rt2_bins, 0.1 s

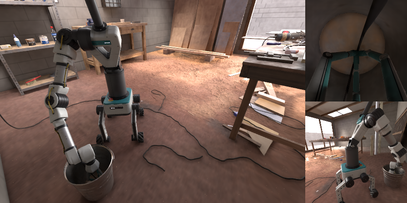R 582 -106 40, 0 0 -100, -67 74 0, 0, tips 0 -2 200, 2 8 201, -6 4 195. Base. Camera 1156 271 1009, -85 3 -52, 5 100 -3

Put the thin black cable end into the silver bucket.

0 128 128 128 128 128 128 246 128 121 130 135 132 131 124 130 130 128 128 128
